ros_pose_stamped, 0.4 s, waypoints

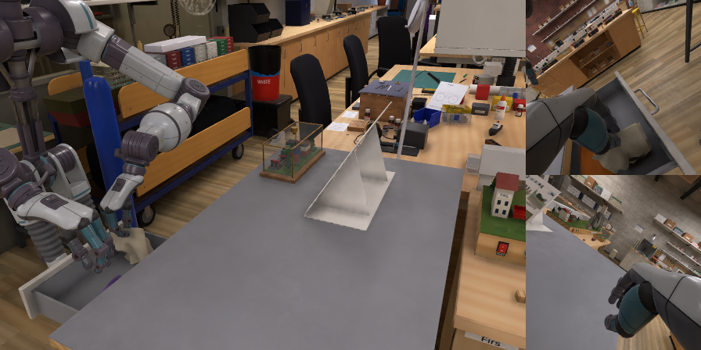R 658 -397 998, 26 1 -97, 96 6 26, 24, tips 21 36 153, 30 80 155, 6 80 154. L 448 -126 856, 0 5 -100, 2 100 5, 0, tips 22 -46 154, 29 -67 154, 6 -66 155. Base. Camera 1278 -839 1506, -41 80 -44, 90 44 -3
right_pose: {position: {x: 0.6583, y: -0.3973, z: 0.9980}, orientation: {x: 0.677, y: 0.724, z: 0.095, w: 0.091}}
right_gripper: {position: 0.0237}
right_thumb: {thumb_x: 0.0211, thumb_y: 0.0359, thumb_z: 0.1533}
right_index: {index_x: 0.0297, index_y: 0.0801, index_z: 0.1545}
right_middle: {middle_x: 0.0059, middle_y: 0.0798, middle_z: 0.1539}
left_pose: {position: {x: 0.4476, y: -0.1255, z: 0.8565}, orientation: {x: 0.009, y: 1.000, z: 0.027, w: 0.002}}
left_gripper: {position: 0.0000}
left_thumb: {thumb_x: 0.0217, thumb_y: -0.0462, thumb_z: 0.1539}
left_index: {index_x: 0.0292, index_y: -0.0666, index_z: 0.1543}
left_middle: {middle_x: 0.0059, middle_y: -0.0655, middle_z: 0.1552}
base: {forward: 0.0000, left: 0.0000, turn_left: 0.000}

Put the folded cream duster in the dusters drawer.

right_pose: {position: {x: 0.6580, y: -0.3970, z: 0.9978}, orientation: {x: 0.677, y: 0.724, z: 0.095, w: 0.091}}
right_gripper: {position: 0.0240}
right_thumb: {thumb_x: 0.0214, thumb_y: 0.0355, thumb_z: 0.1532}
right_index: {index_x: 0.0297, index_y: 0.0801, index_z: 0.1542}
right_middle: {middle_x: 0.0059, middle_y: 0.0800, middle_z: 0.1539}
left_pose: {position: {x: 0.4474, y: -0.1587, z: 0.8246}, orientation: {x: 0.009, y: 0.999, z: 0.050, w: 0.003}}
left_thumb: {thumb_x: 0.0239, thumb_y: -0.0701, thumb_z: 0.1450}
left_index: {index_x: 0.0289, index_y: -0.0530, index_z: 0.1485}
left_middle: {middle_x: 0.0064, middle_y: -0.0574, middle_z: 0.1514}
base: {forward: 0.0001, left: 0.0000, turn_left: 0.000}
